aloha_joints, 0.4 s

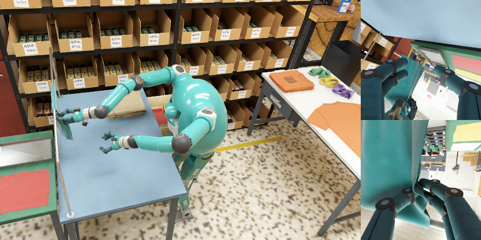R joints 117 9 -109 34 51 -63 -4, 782 -25 1158, 90 -36 -25, 34 93 -11, 0, tips 0 -8 146, 12 4 147, -12 4 147. L joints 108 69 -109 110 17 -10 23, 577 88 1017, 60 -63 -50, 51 78 -38, 44, tips 0 31 145, 12 -30 147, -12 -30 146. Torso joints 473. Base. Camera 727 1341 2279, -33 -68 -65, -93 36 10
[1.882, 1.200, -1.910, 1.925, 0.301, -0.170, 0.398, 0.35, 0.000, 0.031, 0.145, 0.012, -0.030, 0.147, -0.012, -0.030, 0.146, 2.044, 0.157, -1.895, 0.592, 0.889, -1.103, -0.071, 0.00, 0.000, -0.008, 0.146, 0.012, 0.004, 0.147, -0.012, 0.004, 0.147, 0.473, 0.000, 0.000, 0.000]

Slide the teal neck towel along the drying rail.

[1.882, 1.200, -1.910, 1.925, 0.301, -0.170, 0.398, 0.35, 0.000, 0.031, 0.145, 0.012, -0.030, 0.147, -0.012, -0.030, 0.146, 2.043, 0.157, -1.895, 0.592, 0.889, -1.102, -0.071, 0.00, 0.000, 0.020, 0.129, 0.012, -0.016, 0.135, -0.012, -0.019, 0.135, 0.473, 0.000, 0.000, 0.000]
